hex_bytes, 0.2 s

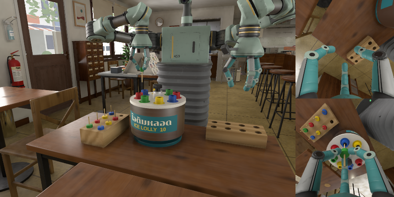R -28 89 931, -1 100 0, 100 1 7, 20, tips 0 -18 146, 16 9 146, -16 9 145. L 316 121 635, 0 100 0, -78 0 63, 56, tips 0 36 147, 31 -18 147, -31 -18 147. Base. Camera 1129, 0 25 97, 100 1 0

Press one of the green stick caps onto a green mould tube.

776A9D8108037F77D9F628008008008008008008008008007FF7FA8028008008009AC800800800800800800800800800800800800
